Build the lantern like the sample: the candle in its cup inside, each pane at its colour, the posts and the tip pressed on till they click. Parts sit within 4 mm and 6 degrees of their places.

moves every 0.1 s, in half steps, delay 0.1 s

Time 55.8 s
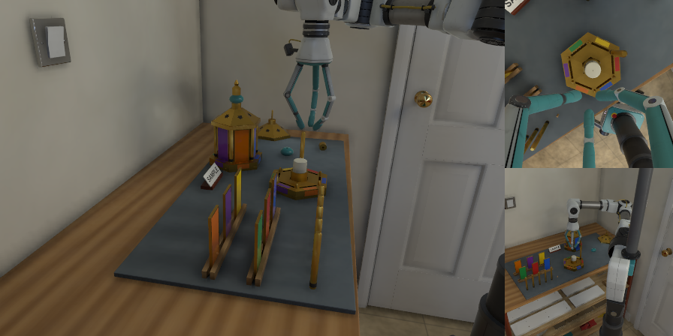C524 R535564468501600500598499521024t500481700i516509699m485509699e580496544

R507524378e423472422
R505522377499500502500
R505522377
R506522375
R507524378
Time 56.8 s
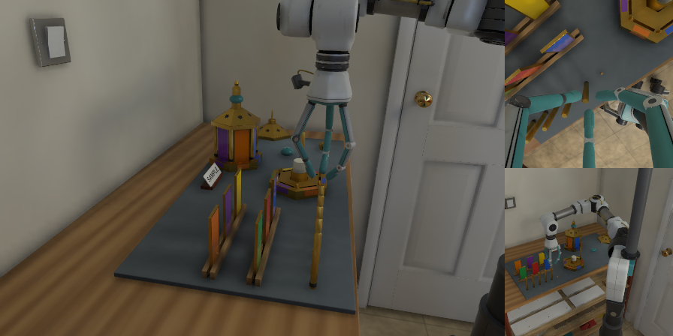C524 R536576421500600500598500521024t500481700i516509699m485509699e551488507

R503558499
R503536499
hold
hold
hold
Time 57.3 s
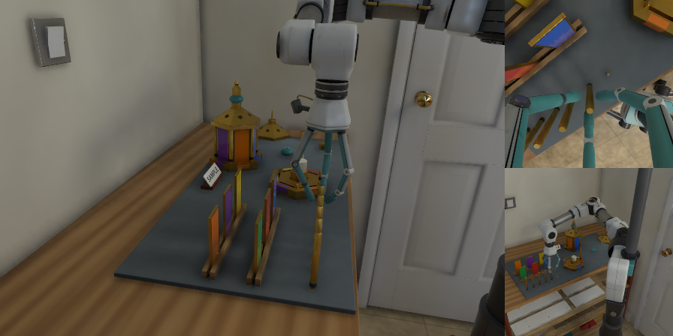C524 R535587420500600500598500521024t500481700i516509699m485509699e549492505

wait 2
Rt500506500i496498500m504497500
hold
R504496502t500506500i496498500m504497500
Rt500506500i496498500m504498500
Rt500506500i496498500m504498500
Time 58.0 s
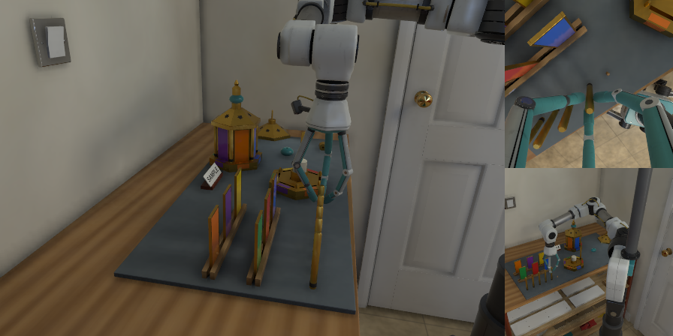C524 R536587420499600500598501521013t500488700i512507699m488506699e549492505

R503498499t500501499i501500500m505498500
Rt500504498i495497498m505497498
Rt500508497i489494496m509494496
hold
Ri490494496
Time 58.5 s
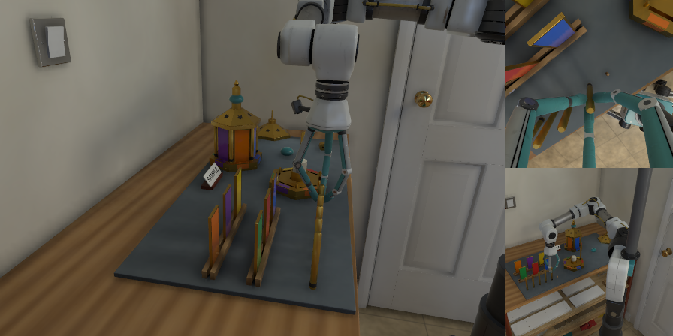C524 R536587420499600500598501521008t500491699i510506699m491505700e549492505

R503484499t500508497m509495496
R503462499
R499440517i489493496
R491428549m510494495
R484432585i489493495
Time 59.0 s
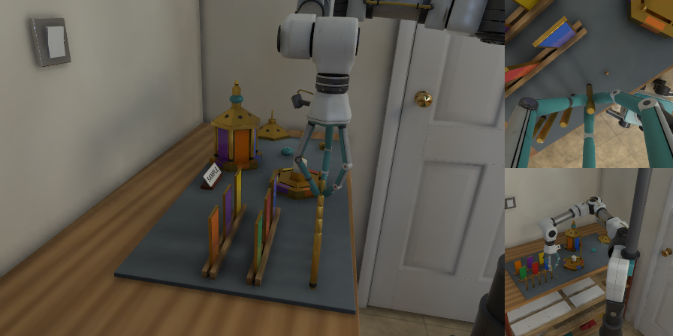C524 R535583420499600499598501521007t500492699i510506699m491505699e550491506

R477444610t500508497i488493495
R475456625
R472464630t500509497m511494496e573510605
R471468632501500498500i488492495e575512597
R471468632i487492495
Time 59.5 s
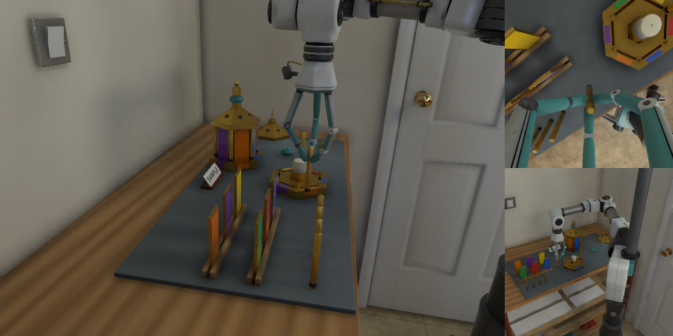C524 R531572441499600499598501521007t500492699i510506699m491505699e561491525

R471468632m512493495
R471468632i487492494
R471470632
R471474632t500510497i486491494m513493495
R474498620
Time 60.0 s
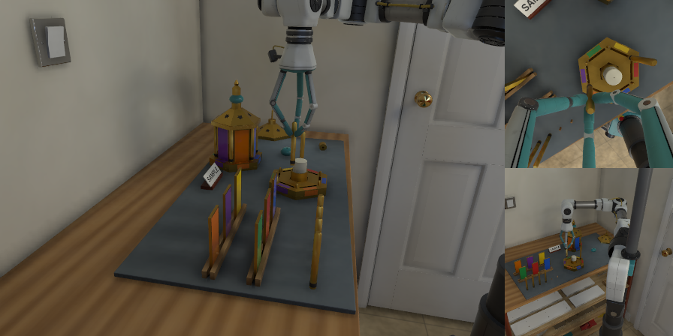C524 R524566468500600499598500521007t500492699i510506699m491505699e576495541

R480532598
R488560567
R495568535
R499554513
hold
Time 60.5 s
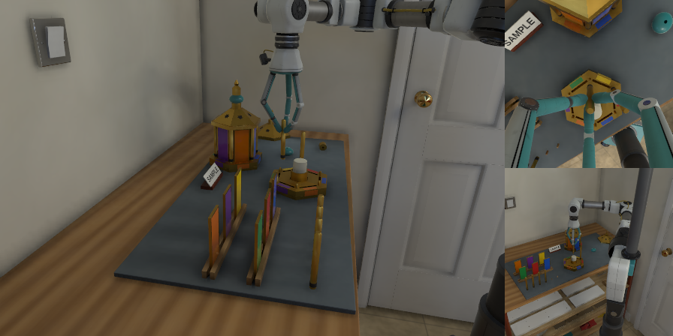C524 R520573487500600499598500521007t500492699i510506699m491505699e585499548

R503510499
hold
hold
hold
R502498496501500503500
R502500495504500506500
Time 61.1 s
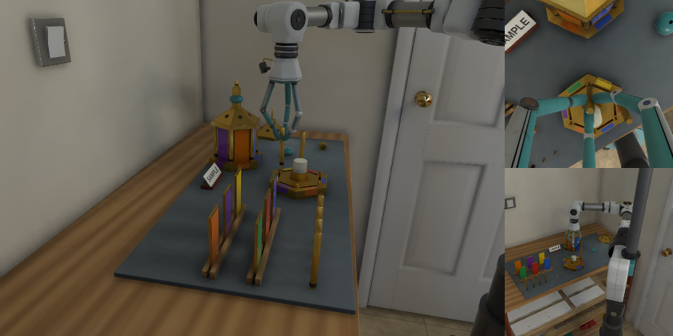C524 R520577487500600499598500521007t500492699i510506699m491505699e585499548

R502502495
R502504495
R503508497
R503512499
R503516499
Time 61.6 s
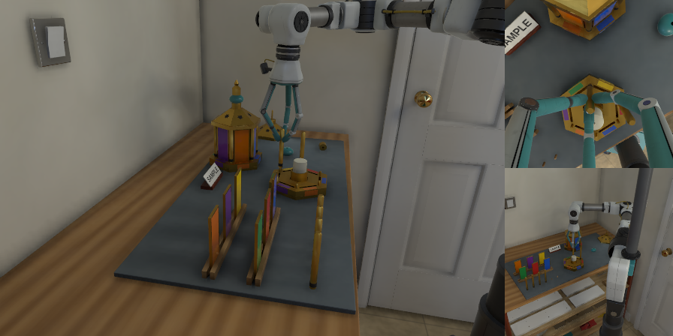C524 R519578487498600501598502521007t500492699i510506699m491505699e585499548

R503518499
hold
R503506499
hold
hold
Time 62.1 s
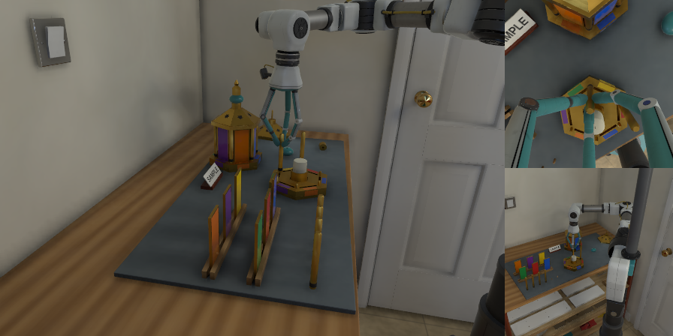C524 R519581487498600501598502521007t500492699i510506699m491505699e585500548

Rt500505498i493496497m507496497
Rt500500501i500500501m500500501
R504496500t500499500i501500500m499500500
Rt500499500i501501500m499501500
R503494499t500498499i501501499m498501499
R503488499t500497500i502501500m498501500
R503466497t500492500i505503500m495503500
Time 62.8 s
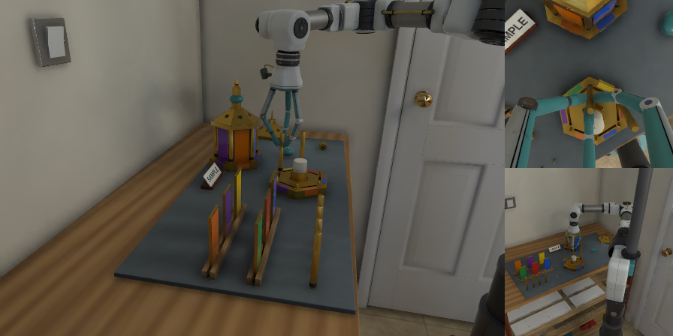C524 R520581487498600501598502521012t500490699i512507699m489506699e585500548

R504440495i504502500
R507412479i502501500
R509396460
R515410428501500498500
R519438403e452470461
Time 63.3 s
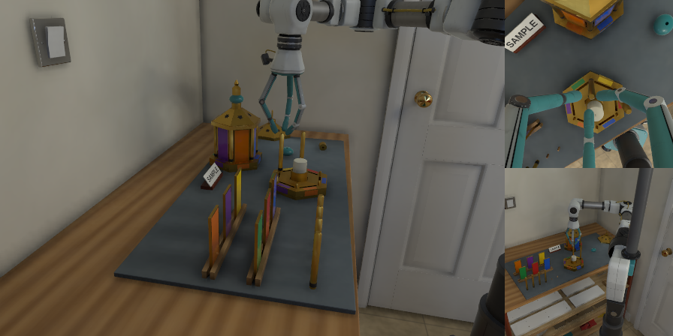C524 R520569485497600501598502521024t500482700i516510699m485509699e584498547

R524472388499500497500e443468452
R524496384e443468450
R525512382
R525518382
R525520382
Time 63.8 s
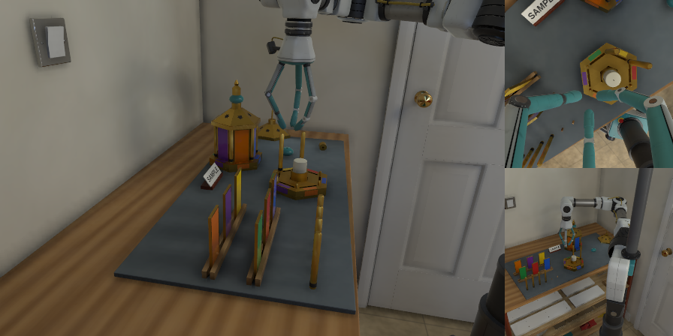C524 R524563464498600501598501521024t500482700i516510699m485509699e572492538

R525520382
R525520382498500499500
R527522383
R525520382e446488416
R525520382e448490411
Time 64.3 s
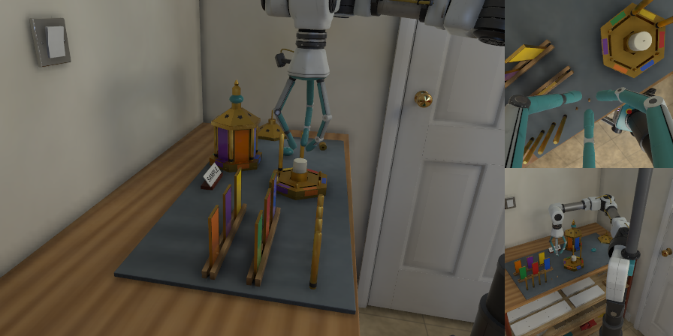C524 R528568440499600501598501521024t500482700i516510699m485509699e559489522

R525520382498500499500e452486406
R526522384e456494403
R522528392
R520538406
R515554437
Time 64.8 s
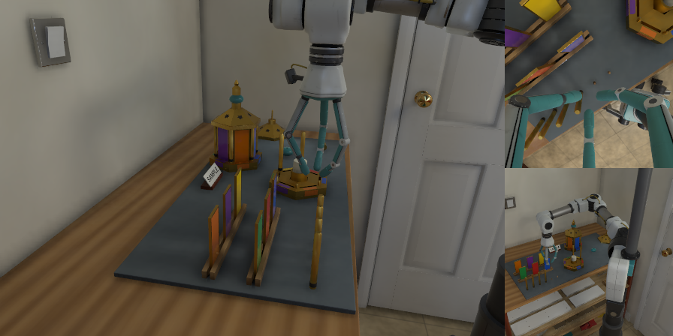C524 R532573416500600501598500521024t500482700i516510699m485509699e549486502

R510568467
R505566489
R503556499
R502536501
hold
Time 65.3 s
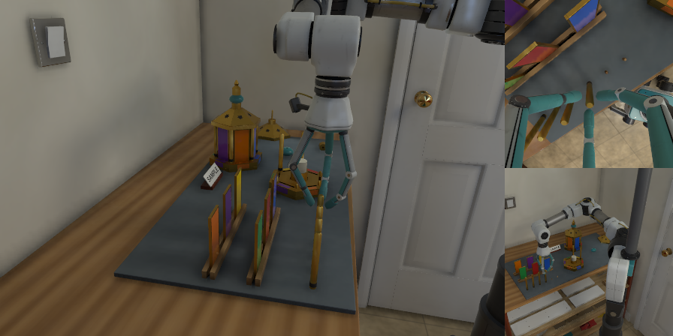C524 R533585408500600500598500521024t500482700i516510699m485509699e545491494

hold
hold
hold
Rt500503500i498499500m502499500
Rt500505500i496498500m504498500
R504498500t500505500i496498500
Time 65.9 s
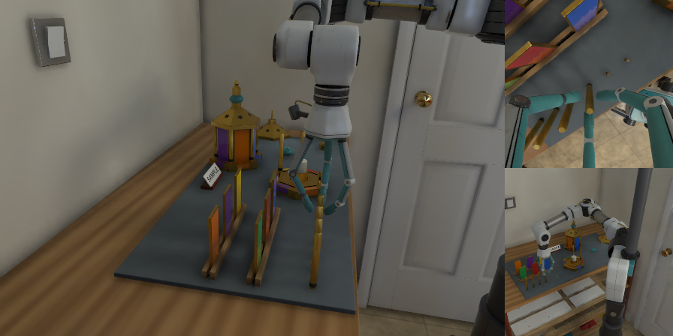C524 R533587409500600500598500521023t500483699i515509699m485509699e545492494

Rt500505500i496497500m504498500
Rt500505500i496497500m504498500
Rt500505500i496497500m503498500
Rt500501500i501500500m499500500
Rt500504498i495497498m505497498
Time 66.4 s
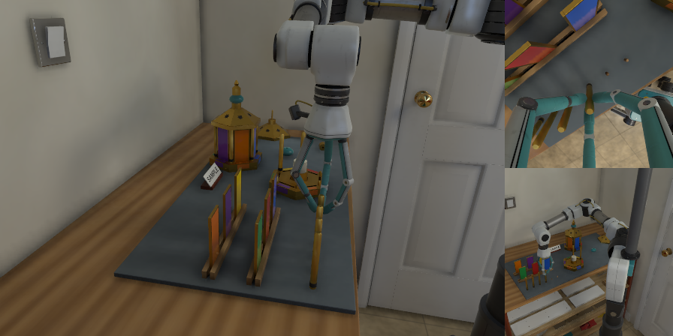C524 R534587409500600500598500521010t500490700i510506700m490506700e545492494

Rt500508497i489494496m510494496
Rt500511496i485491494m514492494
R503492499t500510496i486492494
R502470501
R505446509
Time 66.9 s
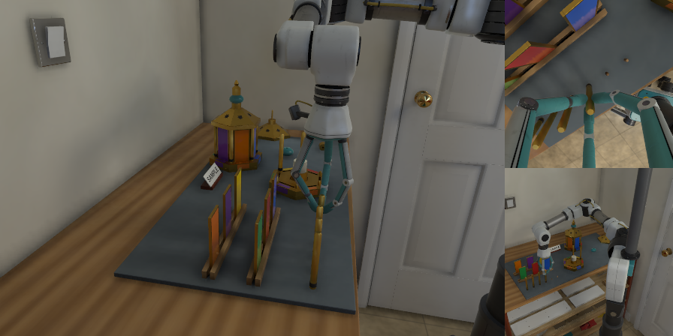C524 R534587409500600500598500521007t500492699i509506699m491505699e545492494

R510434542
R519440581
R524456616e550488617
R527474635
R528484642
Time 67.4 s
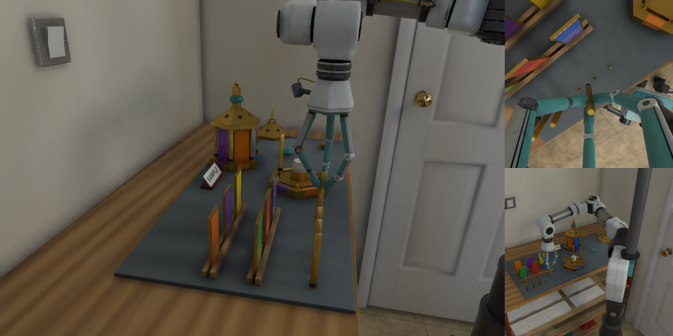C524 R535577419499600500598501521007t500492699i509506699m491505699e550489505

R529488645
R531490646
R531490646
R531490646
R530490643t500509497i486492494m514494495
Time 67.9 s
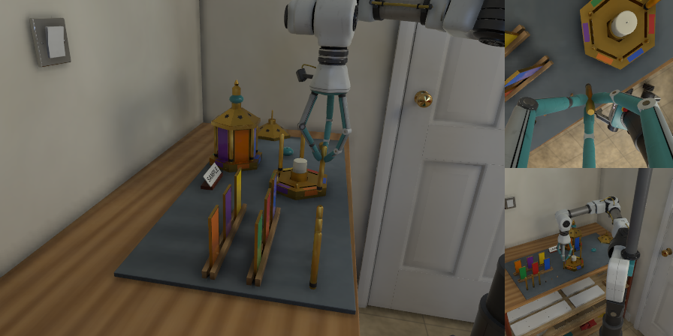C524 R540575448499600499598501521007t500492699i509506699m491505699e567493533

R530490643
R529494636
R523506609
R518518576
R511518540
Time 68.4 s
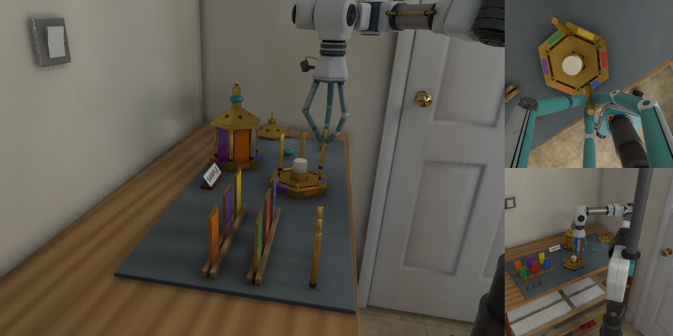C524 R546574476499600499598501521007t500492699i509506699m491506699e593502552

R506512516
hold
R503500499502500501500
hold
R503496499
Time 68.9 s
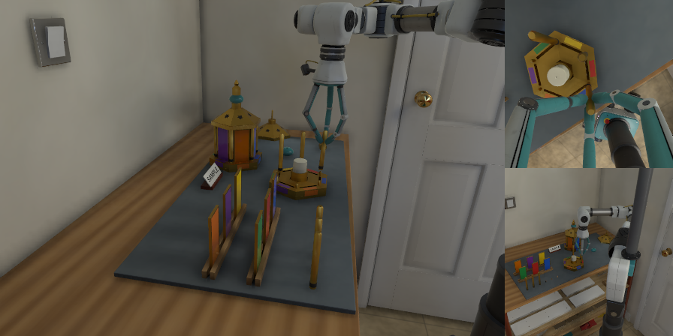C524 R547577482500600500598500521007t500492699i509506699m491506699e598504555

R501496498501500498500
R497498497502500495500
R497500497503500493500
R497504497
R501506498
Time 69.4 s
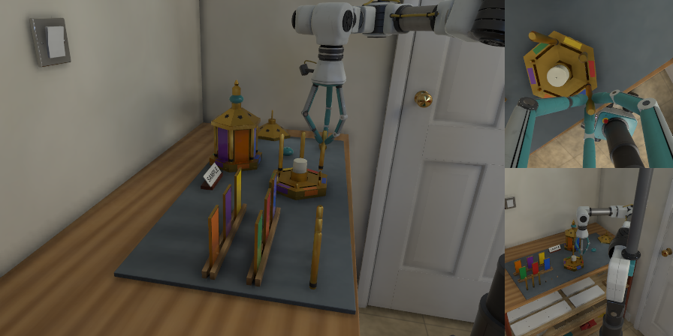C524 R547577482502600501598498521007t500492699i509506699m491506699e595503554

R503510499
R504514500
R503520499
R503518499
Rt500508498i485493494
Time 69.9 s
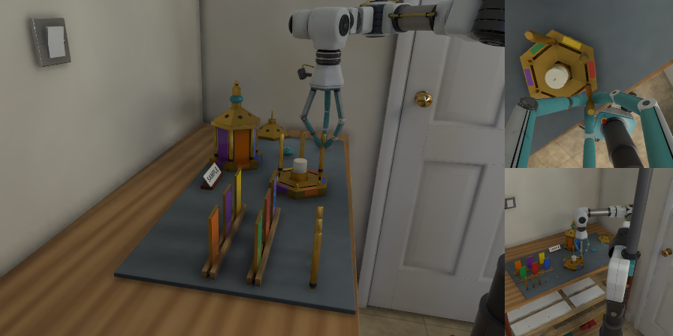C524 R546580482503600502598497521007t500492699i509506699m491506699e594503553

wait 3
R503498499t500504498i493496497m507497497
Rt500499500i500499500m500500501
R503496499i501500500m499500500
Rt500499500i501501500m499501500
R503494499t500498500i501501500m499501499
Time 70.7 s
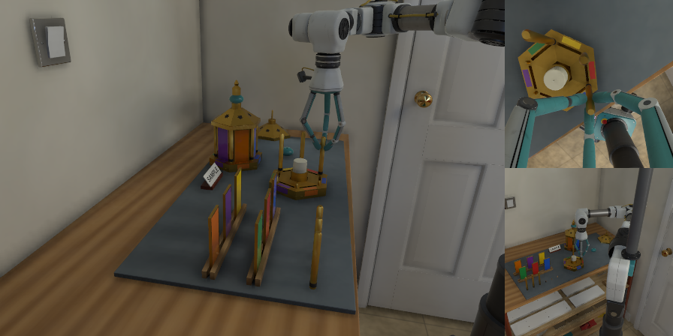C524 R546581482503600502598497521010t500490699i511507700m490507699e594503553

R503488499t500497500i502501500m498501500
R503468497t500493500i505503500m494503500
R502442495t500494500i504502500m496502500
R499414482t500496500
R497398463
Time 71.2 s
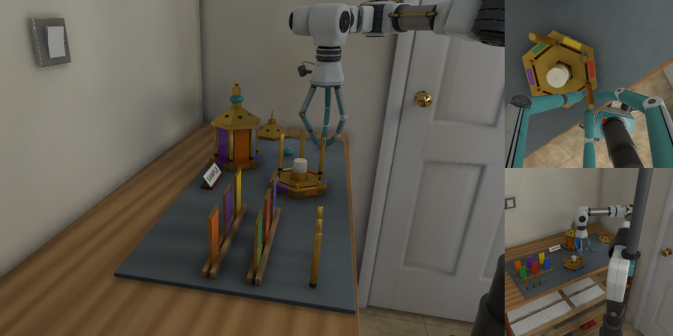C524 R546576481503600502598497521023t500483699i516509700m485509699e594503553

R492410435499500502500
R488434409
R485468392e416460443
R484492385e412458432
R484508385499500502500e417458430
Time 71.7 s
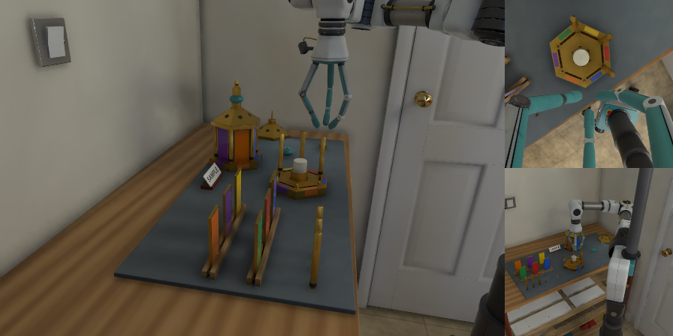C524 R544562467502600501598497521023t500482699i516509700m485509699e583497546

R484516385m499500500
R484516385
R484518385
R484518383
R484518385
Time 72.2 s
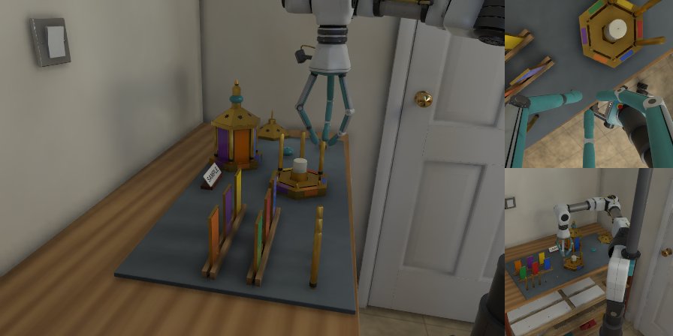C524 R539566444502600502598498521024t500482699i516509700m484509699e565489529

R484518385497500503500
R484518385e448488406
R485518386
R484518385
R484518385499500502500
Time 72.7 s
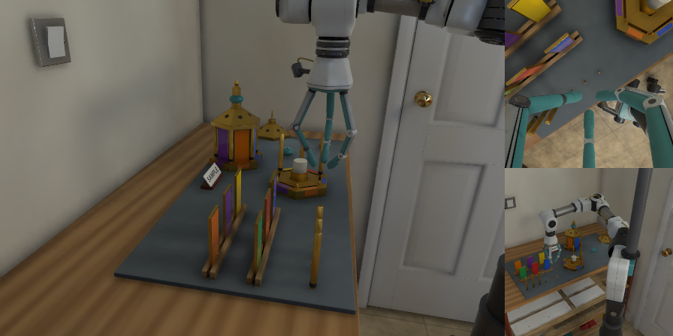C524 R535570421501600501598499521024t500482699i516509700m484509699e552486508

R485520386
R487528398
R490538414
R494554445
R498566471
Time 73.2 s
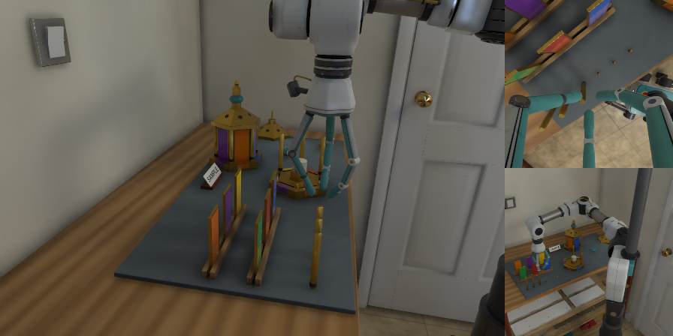C524 R532576400501600501598499521024t500482699i516509700m484509699e544488487

R500566489
R501554498e498520499
R503532499
R504516500499500502500
hold
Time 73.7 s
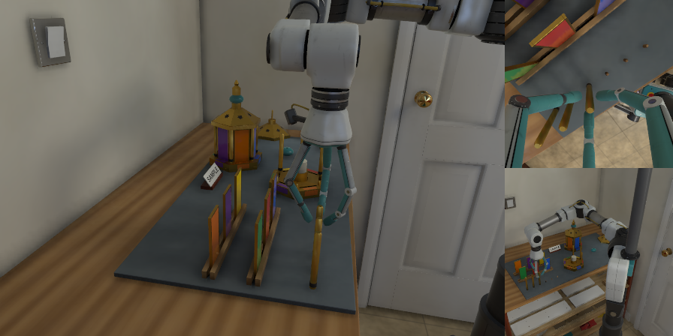C524 R531587398501600501598499521024t500482699i516509700m484509699e543492483

hold
hold
Rt500502500i498498500m501499500
Rt500504500i496497500m503498500
R502496501t500504500i496497500
Rt500504500i495497500m503498500
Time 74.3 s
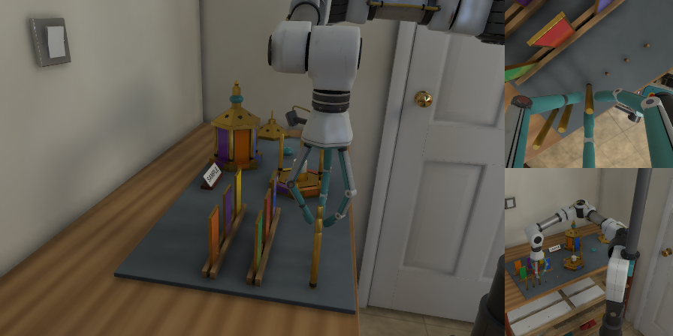C524 R531587398500600500598500521018t500485699i513507700m486508699e543492483

Rt500504500i495498500m503498500
Rt500504500i495498500m503498500
Rt500504500i495497500m503498500
Rt500502499i497498498m503499499
Rt500505498i492495496m508496497
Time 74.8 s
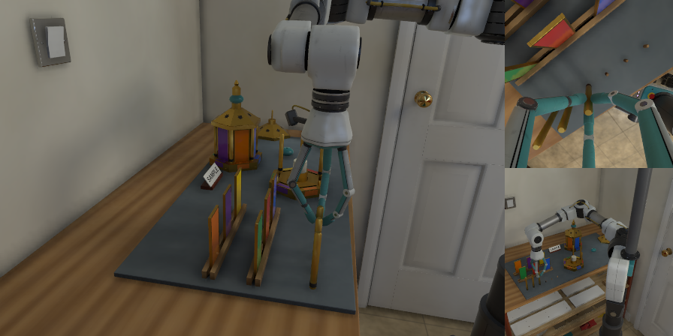C524 R531587398500600500598500521009t500490700i508505700m488506700e543492483

Rt500510496i487492494m513493495
R503494499i486492494m513492494
R503474499i487493494
R503450503
R498426523500506500500
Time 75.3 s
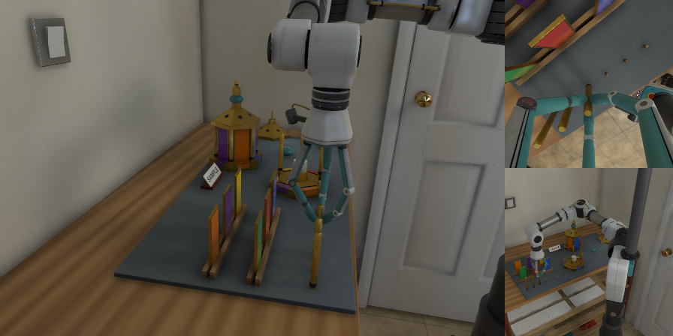C524 R531586398500600500598500521007t500491699i507504699m489506699e543492483

R494418552500512500500
R486436586500518500500
R480460612500520500500
R477482628500520500500
R475492634501520498500e545506615
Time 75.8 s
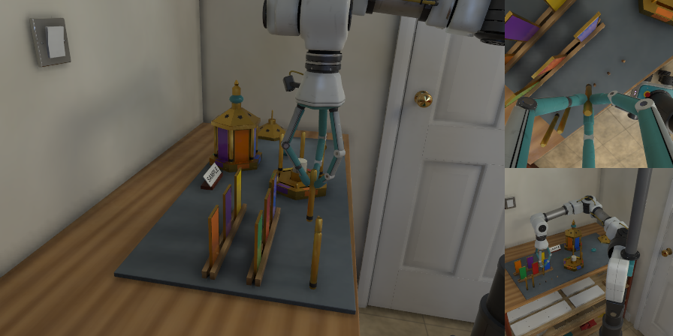C524 R528574412500600500599500511007t500491699i507504699m489506699e546487495

R475496634503520499500
R475498634503520499500
R477498634502520501500
R477498634500518500500
R477498634500518500500
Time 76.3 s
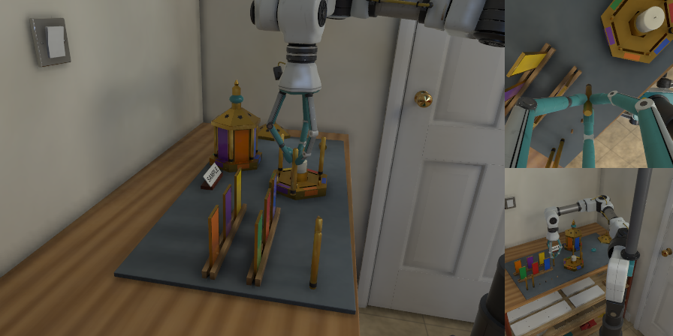C524 R523573439500600500600500498007t500491699i507504699m489506699e556490518

R476498632501518498500e565518584
R476498632503520499500
R477498624503518499500
R485510596502514501500
R491520564
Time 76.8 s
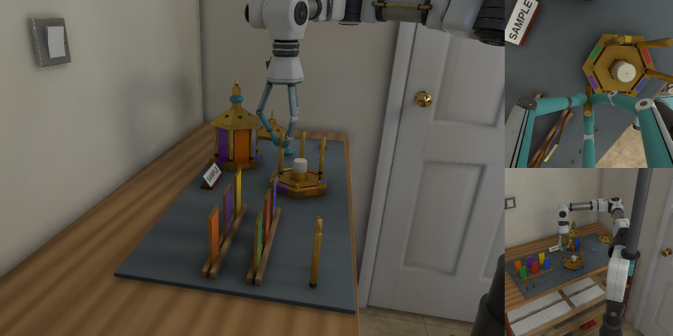C524 R518574466501600500599499485007t500491699i507504699m489506699e570494535

R497522531502504501500
Ri488494495
hold
hold
hold
R506498501499500502500
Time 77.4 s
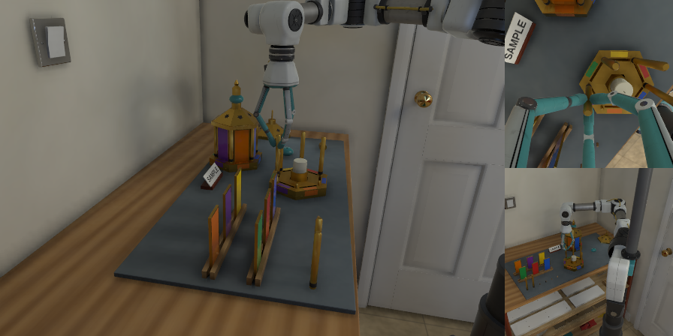C524 R516577472501600501598499482007t500491699i507504699m489506699e573496539

R507498503496500505500
R507502503
R505504502
R503508499
R501512498
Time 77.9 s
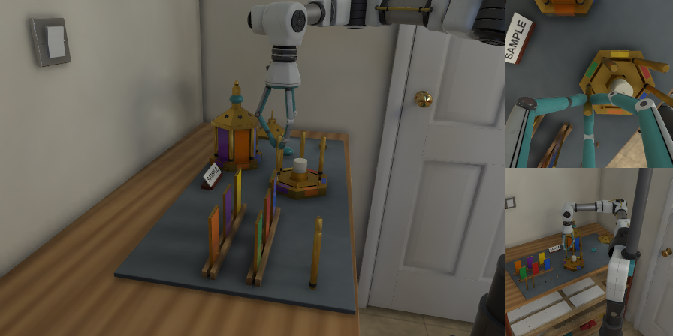C524 R517578472499600499598501482007t500491699i507504699m489506699e575496540

R503516499
R503518499
R503514499
hold
hold
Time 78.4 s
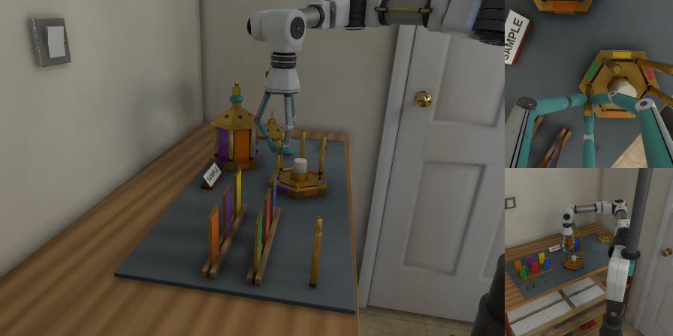C524 R517581472499600499598501482007t500491699i507504699m489506699e575497540

hold
R504498500t500505499i494497498m507496498
Rt500499500i500500501m500500501
R503496499i501500500m499500500
R503496499t500499500i501501500m499501500
R503494499t500498500i502501499m499501499
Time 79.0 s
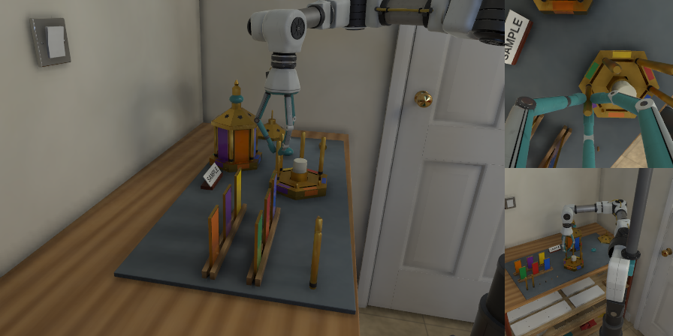C524 R517581472499600499598501482010t500489699i508505700m488507699e575497540

R503488499t500497500m498501500
R503466497t500494500i506504500m495503500
R504442495i506504500m497502500
R506414481500498500500m499501500
R507398464500494500500t500499500i502501500
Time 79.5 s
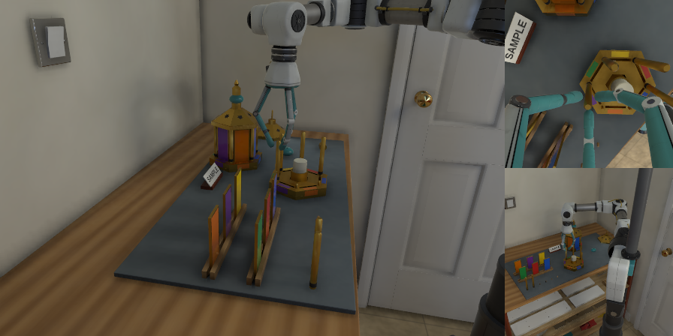C524 R517576472499600499598501482023t500483699i515509699m484509699e575496540

R512408433500488500500e470466469
R515434408501482498500e453466453
R521468391503480499500e444470440
R521492385503482499500e441476432
R520508382500484500500
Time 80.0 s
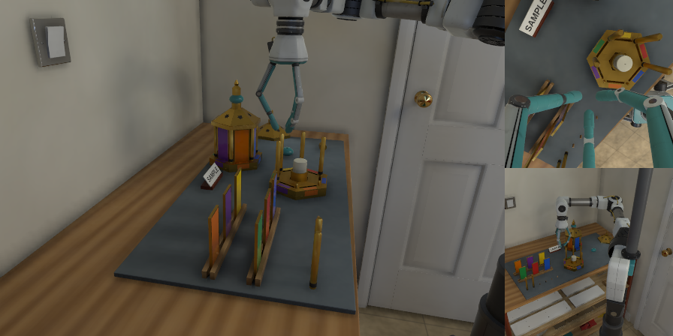C524 R519562457499600499600501492024t500482699i515509699m484509699e569491534

R522514383500486500500
R522518383500486500500
R520518382500486500500
R520518382500486500500
R519518384499486502500e454494411
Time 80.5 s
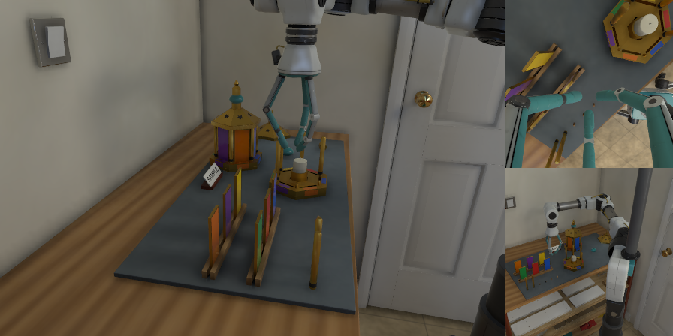C524 R522566433500600500600500502024t500482699i515509699m484509699e556487517

R521518385500486500500e458494409
R521518385500486500500e462494408
R521518385500488500500e466496401
R520518382500486500500
R520518382499486502500
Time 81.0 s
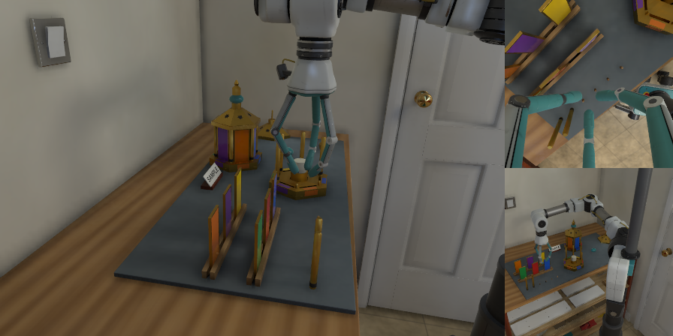C524 R526570410500600501599500511024t500482699i515509699m484509699e547486497

R519518384497486501500
R518526396497488501500
R517538413498490499500
R513556442
R508568468500496500500
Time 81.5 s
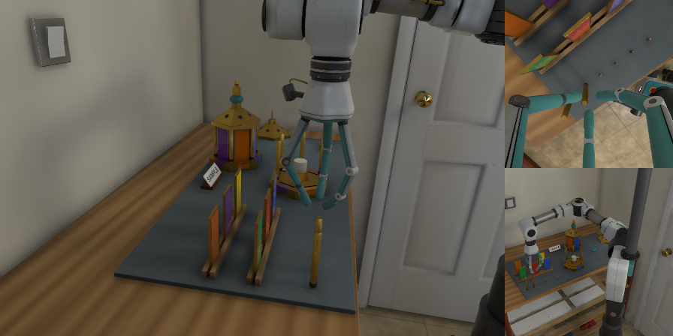C524 R529575389500600500598500520024t500482699i515509699m484509699e543487477

R505566489
R503554499
R502532501
R502516501
hold
